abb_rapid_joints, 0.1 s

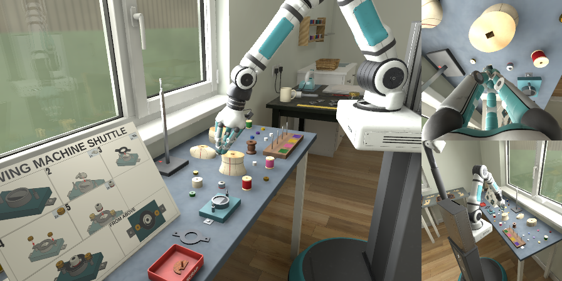R joints -16 23 118 -6 22 -71, 569 140 117, 27 4 -96, -5 100 2, 1, tips 0 -7 148, 7 -1 151, 3 8 151, -6 8 148, -8 -2 150. Torso joints 637. Base. Camera 403 1086 506, 20 -91 -35, -98 -20 -3
MoveAbsJ [-16.4,23.4,118.3,-6.1,22.4,-71.0], vmax, fine, tool0;
g_MoveTo 0.9;
Set_thumb [0.0,-7.1,148.3];
Set_index [6.9,-1.4,150.5];
Set_middle [3.5,7.7,151.0];
Set_ring [-6.0,7.8,148.3];
Set_little [-8.4,-1.6,150.4];
Set_torso [637.3];
Set_base [0.0,0.0,0.0];

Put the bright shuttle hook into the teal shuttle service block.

MoveAbsJ [-21.9,27.1,112.5,-5.9,28.3,-64.8], vmax, fine, tool0;
g_MoveTo 0.0;
Set_thumb [-1.0,-0.9,145.2];
Set_index [-1.4,2.0,146.5];
Set_middle [-3.7,-3.3,145.2];
Set_ring [-1.2,2.6,144.6];
Set_little [1.8,2.2,145.2];
Set_base [-0.1,0.2,0.0];
